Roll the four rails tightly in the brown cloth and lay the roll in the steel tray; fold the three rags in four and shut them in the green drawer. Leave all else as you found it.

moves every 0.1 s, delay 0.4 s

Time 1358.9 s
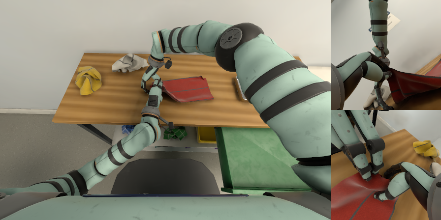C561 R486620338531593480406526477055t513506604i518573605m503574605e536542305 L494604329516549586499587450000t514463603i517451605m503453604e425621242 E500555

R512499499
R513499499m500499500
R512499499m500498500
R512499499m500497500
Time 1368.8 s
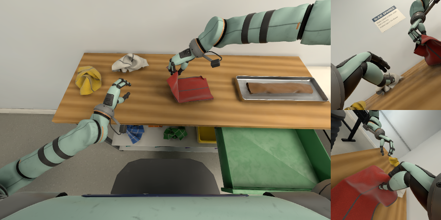C561 R509599341482598499402482490000t511531606i515541605m506541606e587530300 L461603325535560572493579439023t512479604i518443606m504443606e383598238 E500555

R520506501499501507500
R520509501500501506500
R519511501500500506500
R519511501499500506500
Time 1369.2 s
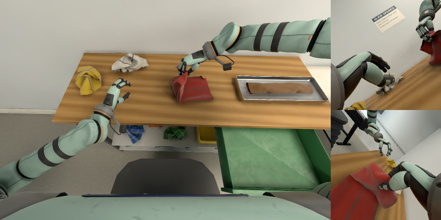C561 R518600341471596498405470491000t511531606i515541605m506541606e596537296 L461603325535560572493579439023t512479604i518443606m504443606e382598238 E500555

R519511501499500506500
R519511501499500506500
R517511501500500505500
R515511500500500503500
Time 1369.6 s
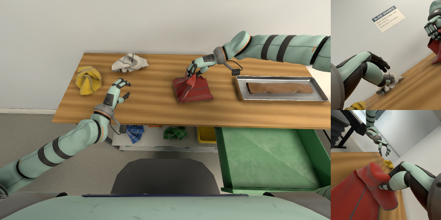C561 R528605342460591497409460492000t511531606i515541605m506541606e602545292 L461603325535560572493579439023t512479604i518443606m504443606e382598238 E500555

R513510500500500503500
R513510500500500503500
R514511500499500503500
R513510500
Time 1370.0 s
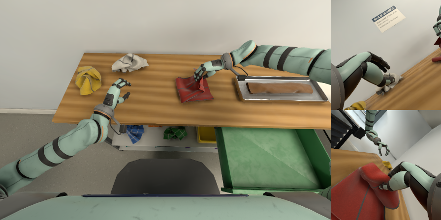C561 R535610343453588496412453492000t511531606i515541605m506541606e604551291 L461603325535560572493579439023t512479604i518443606m504443606e382598238 E500555

R508506499500500501500
hold
hold
hold
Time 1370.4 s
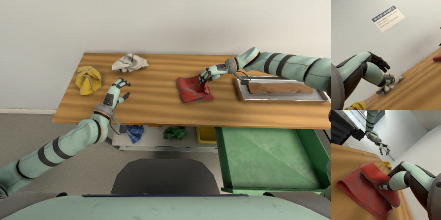C561 R541615344449586496415448492000t511531606i515541605m506541606e604556290 L461603325535560572493579439023t512479604i518443606m504443606e382598238 E500555

hold
hold
hold
hold
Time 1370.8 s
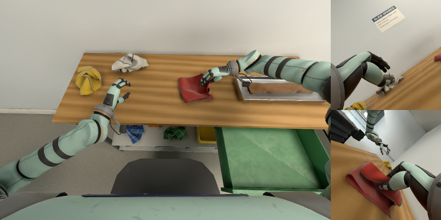C561 R543617344448585496415448492000t511531606i515541605m506541606e604557290 L461603325535560572493579439023t512479604i518443606m504443606e382598238 E500555

hold
R500500498
R500502497
R500502497
R500502497
Rt502517494i502493497m498496497
Rt502505497i502503500m498504498
Rt501497498i502510500m499511499
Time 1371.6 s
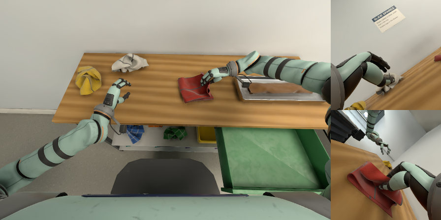C561 R543618343448585496415448492000t511531606i515541605m506541606e604557289 L461603325535560572493579439023t512479604i518443606m504443606e382598238 E500555

Rt501495499i502513501m499511500
Rt501493500i502511500m500509501
Rt500496500i501504500m500504500
Rm500501500
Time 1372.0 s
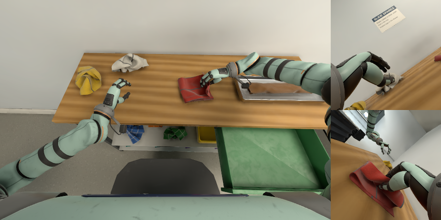C561 R543619343448585496415448492001t512532605i517545605m504545605e604558289 L461603325535560572493579439023t512479604i518443606m504443606e382598238 E500555

Rt500498500i499501500m500502500
R501498498501500496500t500497500
R503497498501500493500i500502500m500503500
R503496499501500491500t500496500i500504500m500504500
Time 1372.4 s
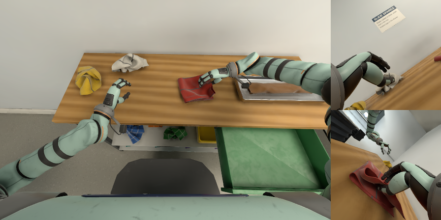C561 R543619343448585496415448492015t513526604i518554605m504553605e604558289 L461603325535560572493579439023t512479604i518443606m504443606e382598238 E500555

R504496499501500491500
R507497499501500492500
R510498499501500494500
R511498499500500494500t500499500
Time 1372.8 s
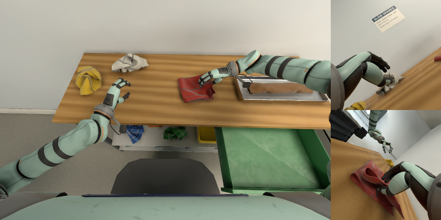C561 R544619343454589496412454492020t513523604i518555605m504556605e605556289 L461603325535560572493579439023t512479604i518443606m504443606e382598238 E500555

R511498500500500494500
R511498500501500494500
R511498499501500494500
R511498499500500495500
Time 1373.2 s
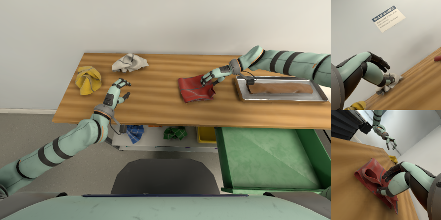C561 R549618343465594497407465492025t513521604i518559605m504558605e606550289 L461603325535560572493579439023t512479604i518443606m504443606e382598238 E500555

R511497499500500495500
R509492498500501495500
R506487497501503496500
R504484496501504497500
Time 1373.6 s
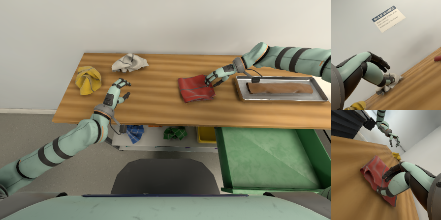C561 R553618343473596498404473492026t513520604i518559605m504558605e607548288 L461603325535560572493579439023t512479604i518443606m504443606e382598238 E500555

R504483496500503497500
R505484496500503497500
R505485497500504497500
R503491498e501492498
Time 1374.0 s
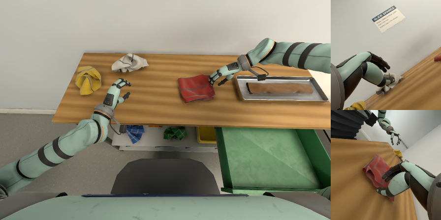C561 R557614342479598500402479495026t513520604i518559605m504558605e610542286 L461603325535560572493579439023t512479604i518443606m504443606e382598238 E500555

Re498495501
R500498499
R499498499
hold
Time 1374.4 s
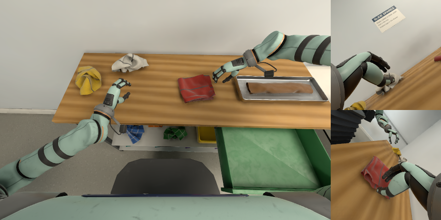C561 R559609342483599501401483500026t513520604i518559605m504558605e612538283 L461603325535560572493579439023t512479604i518443606m504443606e382598238 E500555

hold
hold
hold
hold
R488498498500499498500t500498500i500502500m500502500
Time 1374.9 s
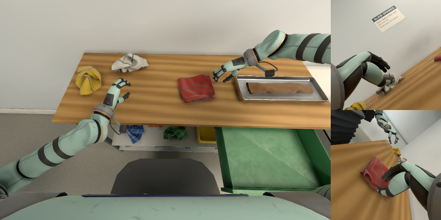C561 R559608341483599500401483500026t513520604i518559605m504558605e612536283 L461602325535560572493579439023t512479604i518443606m504443606e382598238 E500555

R477496498500497495500t500497500i500503500m500503500
R473495498500497494500t500497500i500503500m500503500
R473495498501497494500m500502500
R473496498501497494500t500497500i500503500m500503500
R473495498500497495500i500502500
R474495499500498495500t500496500i500503500m500504500
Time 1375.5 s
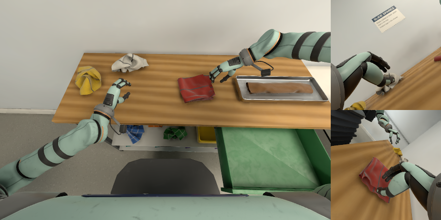C561 R554608341487599500401487498028t512519604i518560605m504560605e609535285 L461602325535560572493579439023t512479604i518443606m504443606e382598238 E500555

R474497498501498494500m500502500
R474502497501497493500t500497500i500503500m500503500
R474506497501497493500
R473508497501497493500t500498500i500502500m500502500
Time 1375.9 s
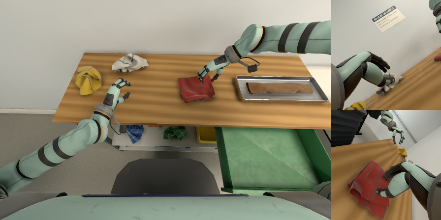C561 R543607341495600500400495493035t512516604i518563605m504563606e603531291 L461602325535560572493579439023t512479604i518443606m504443606e382598238 E500555

R474509496501497493500t500498500i500502500m500502500
R474508496502497493500t501498500i500502500
R476509496502497493500
R485510498
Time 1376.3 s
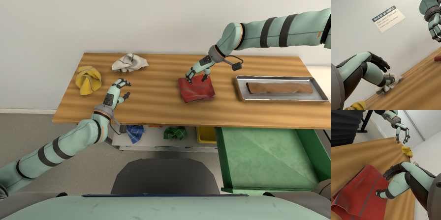C561 R532608340506600501401506489041t512513604i518566605m503566606e593528296 L461602325535560572493579439023t512479604i518443606m504443606e382598238 E500555

R496510499t500499500
R502510499500500500500
R502511499
R501511499
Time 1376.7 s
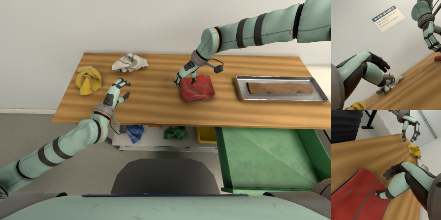C561 R521613339517599503403517485044t513511604i518568605m503568606e581527302 L461602325535560572493579439023t512479604i518443606m504443606e383598238 E500555

R501510499
R501505499
R501500499
hold
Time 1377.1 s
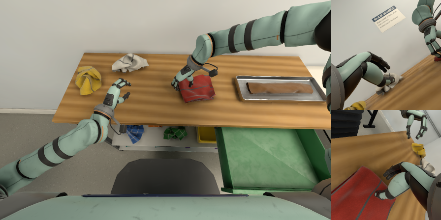C561 R519619339518598503403518484045t513510604i518568605m503568606e578531303 L461602325535560572493579439023t512479604i518443606m504443606e382598238 E500555

hold
hold
hold
R501498499
hold
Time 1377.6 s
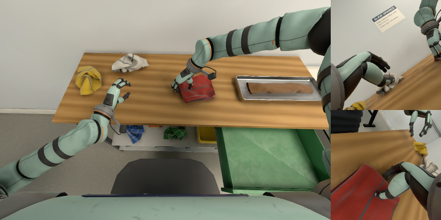C561 R520621339518598503403518484045t513510604i518568605m503568606e578532304 L461602325535560572493579439023t512479604i518443606m504443606e383598238 E500555

hold
R503499500t500503500i500497500m500497500
R504499500t500504500m500498500
R505499500t500503500i500498500m500498500
R505499499t500505500i500495500m500494500
R504499499i500495500
R504499500t500504500i500495500m500494500
R505499500t500504500i500495500m500494500
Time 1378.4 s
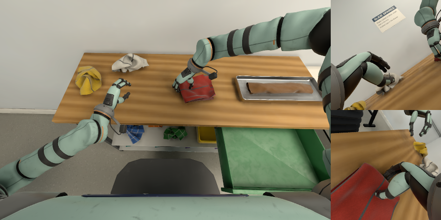C561 R521621340518598503403518484041t513513604i518566605m503566606e579532303 L461603325535560572493579439023t512479604i518443606m504443606e383598238 E500555

R505499499t500506500i500495500m500494500
R504500499t500510500i500495500m500494500
R504500500t500504500i500494500m500494500
R503499500t500504500i500495500
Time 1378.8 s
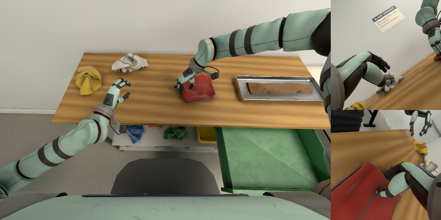C561 R523621340518598503403518484032t513516604i518561605m504561606e580533303 L461602325535560572493579439023t512479604i518443606m504443606e383598238 E500555

Rt499500500i500498500m500499500
Rt500508498i500495498m500497498
Rt501514496i500491497m500495498
Rt501516495i500490497m500494498
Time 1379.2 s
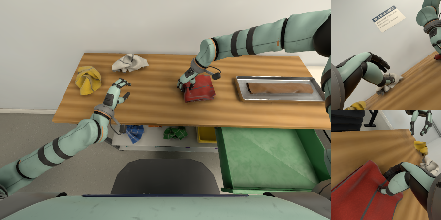C561 R524622340518598503403518484018t513524604i518556606m504554606e581533303 L461602325535560572493579439023t512479604i518443606m504443606e383598238 E500555

hold
Rt501509497i499494498m500496499
Ri499493498m500496499
Rt501509497
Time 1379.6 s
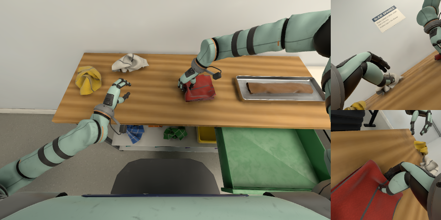C561 R525622340518598503403518484004t513532603i518548604m504549604e581533303 L461602325535560572493579439023t512479604i518443606m504443606e383598238 E500555

R501496499t501510496m500496498
R501492499i500492497m500496498
R501490499t501511496m500496499
R501489498
R501488499
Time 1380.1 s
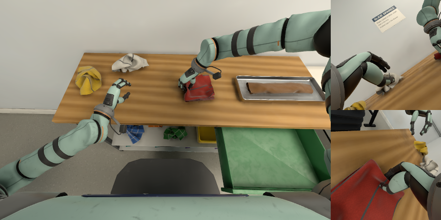C561 R525622340518598503403518484002t513533603i517548604m503547604e581533303 L461603325535560572493579439023t512479604i518443606m504443606e383598238 E500555

R501488499i499492497m501496498
R501488499
R501488499t501512496
R501490499
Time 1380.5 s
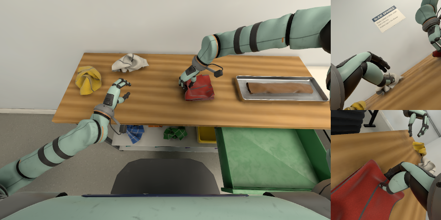C561 R525618340518598503403518484001t513533603i518547604m503546604e582530302 L461602325535560572493579439023t512479604i518443606m504443606e383598238 E500555

hold
Rm500495499
hold
Rm500495498
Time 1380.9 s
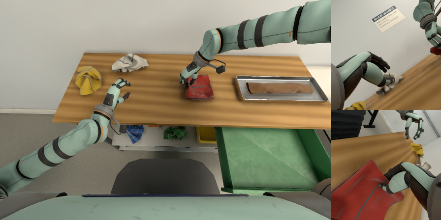C561 R525614340518598503403518485001t513533603i517547604m504546604e583527301 L461602325535560572493579439023t512479604i518443606m504443606e383598238 E500555

Ri500491497
Rt501513495
Rm500495498
hold
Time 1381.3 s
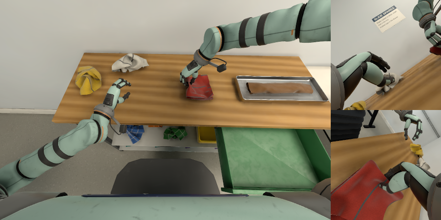C561 R525613340518598503403518484001t513533603i517547604m504546605e583527301 L461603325535560572493579439023t512479604i518443606m504443606e383598238 E500555

R502496499
R505490499i499491496
R508484498500501501500
R509481498
R509481498500501501500
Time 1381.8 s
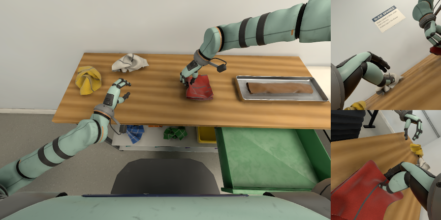C561 R525612340518598503403518484001t514533603i518546605m504546605e583527301 L461603325535560572493579439023t512479604i518443606m504443606e383598238 E500555

R509481498499501502500
R509481499499501502500
R509482499500501501500
R509482497500502501500
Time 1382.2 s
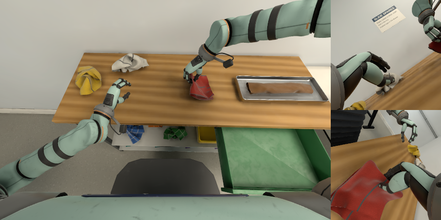C561 R528606340517599503403517486001t514533603i518546605m504546605e586523299 L461602325535560572493579439023t512479604i518443606m504443606e382598238 E500555

R511480494500502501500
R513480492499502502500
R514480491499502502500
R514480491500502502500
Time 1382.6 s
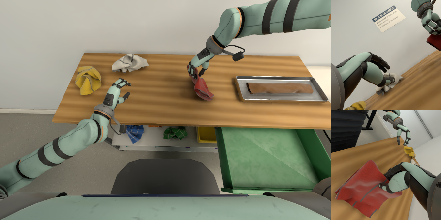C561 R532599340514599503402515487001t514533603i518546605m504546605e591520295 L461603325535560572493579439023t512479604i518443606m504443606e382598238 E500555

R513480491500502502500
R511482492499502502500
R506490495
hold
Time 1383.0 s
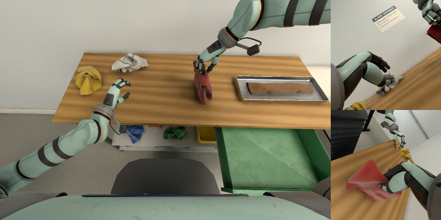C561 R538590337512599502401512490001t514533603i518546605m504546605e597515290 L461602325535560572493579439023t512479604i518443606m504443606e382598238 E500555

hold
hold
R501498499
hold
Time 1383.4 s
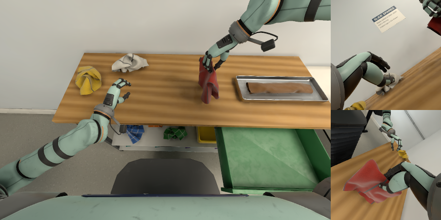C561 R541585334509600501401509493001t514533603i518546605m504546605e602513285 L461602325535560572493579439023t512479604i518443606m504443606e382598238 E500555

hold
hold
hold
hold
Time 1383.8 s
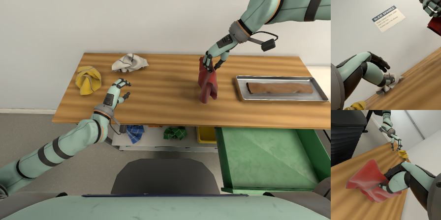C561 R541585334509600501401509493001t514533603i518546605m504546605e602513285 L461602325535560572493579439023t512479604i518443606m504443606e382598238 E500555

hold
hold
hold
hold
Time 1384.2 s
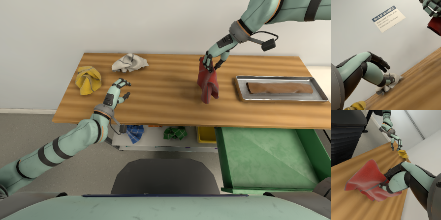C561 R541585334509600501401509493001t514533603i518546605m504546605e602513285 L461603325535560572493579439023t512479604i518443606m504443606e382598238 E500555

hold
hold
hold
hold
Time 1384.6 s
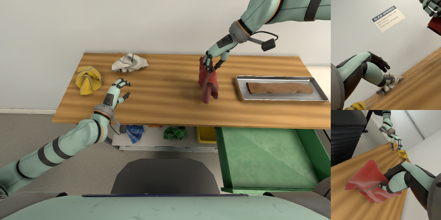C561 R541585334509600501401509493001t514533603i518546605m504546605e602513285 L461602325535560572493579439023t512479604i518443606m504443606e382598238 E500555

hold
hold
hold
hold
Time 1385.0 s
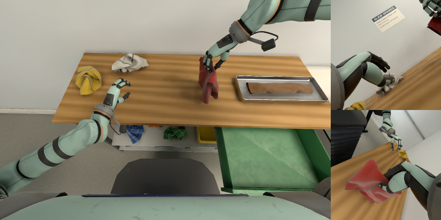C561 R541585334509600501401510493001t514533603i518546605m504546605e602513285 L461602325535560572493579439023t512479604i518443606m504443606e382598238 E500555

hold
hold
hold
hold
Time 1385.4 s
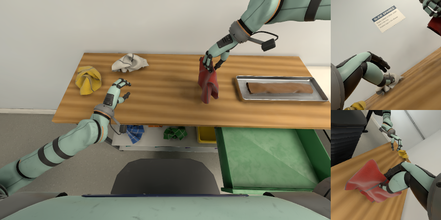C561 R541585334509600501401510493001t514533603i518546605m504546605e602513285 L461602325535560572493579439023t512479604i518443606m504443606e382598238 E500555

hold
E497500
E479499
E449497
E415495
E386494
E369493
E366493
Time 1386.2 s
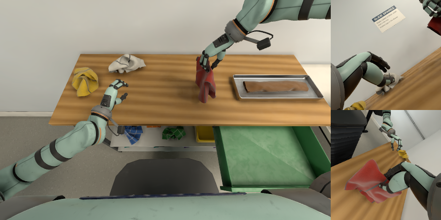C561 R536585336509600501401510488001t514533603i518546605m504546605e599513290 L457603323531560574496579438023t512479604i518443606m504443606e382598232 E497555

E378494
E404495
E439497
hold
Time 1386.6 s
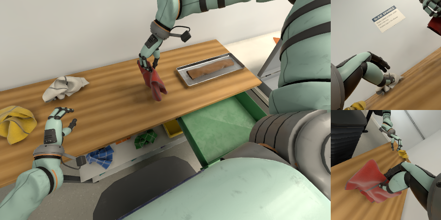C558 R473586340507600506423510437001t514533603i518546605m504546605e551514333 L413604286487560579529579446023t512479604i518443606m504443606e398599170 E465553

hold
hold
hold
hold
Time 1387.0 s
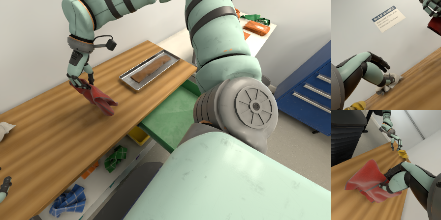C555 R438587325505600508448509415001t514533603i518546605m504546605e513515345 L398605255462560571545579458023t512479604i518443606m504443606e422600140 E446552

hold
E501500
E514501
E541505
E575510
E604514
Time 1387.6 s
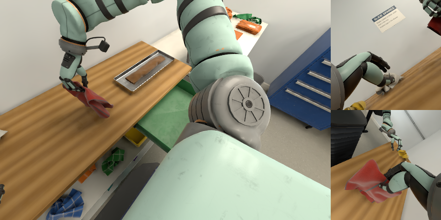C555 R437587324505600508449509415001t514533603i518546605m504546605e512515345 L398605253461560570546579459023t512479604i518443606m504443606e424600139 E445552

E621516
E620516
E603514
E570509
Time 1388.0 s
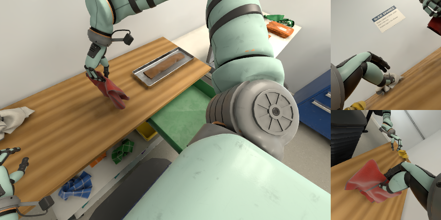C558 R457586335506600507433509427001t514533603i518546605m504546605e535514340 L405604273476560577537579450023t512479604i518443606m504443606e407599156 E457554

hold
hold
hold
hold
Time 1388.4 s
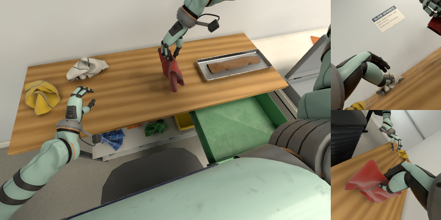C564 R513584343509600503406510468001t514533603i518546605m504546605e584512310 L438602313515560579509579439023t512479604i518443606m504443606e384597209 E485557

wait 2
R501498499500499500500
R507497498500493499500
R513497497501486498500
R516496496501482498500
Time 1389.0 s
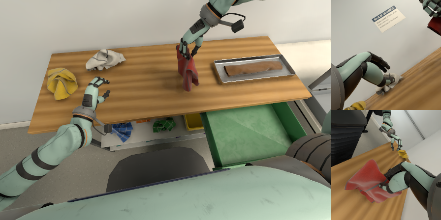C564 R523584341509600502403509476001t514533603i518546605m504546605e590512303 L445602318522560577503579438023t512479604i518443606m504443606e382597219 E490558

R517496496500482498500
R517496496500482497500
R516496496500482497500
R516496496500482497500
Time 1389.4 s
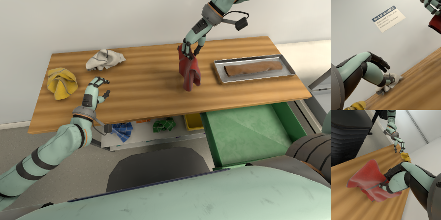C564 R526583341510599504407511465001t514533603i518546605m504546605e591512303 L445602318522560577503579438023t512479604i518443606m504443606e383597219 E490558

R516496496500482497500e495494500
R516496496500482497500
R516496496500482497500
R516496497500482497500
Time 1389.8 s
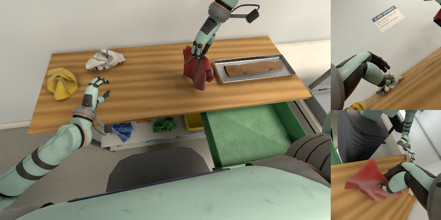C564 R534582340512599508422514438001t514533603i518546605m504546605e591512302 L445602318522560577503579438023t512479604i518443606m504443606e382597219 E490558

R517497497500482497500
R517497496501482497500
R516496496501482497500
R516496496500482497500
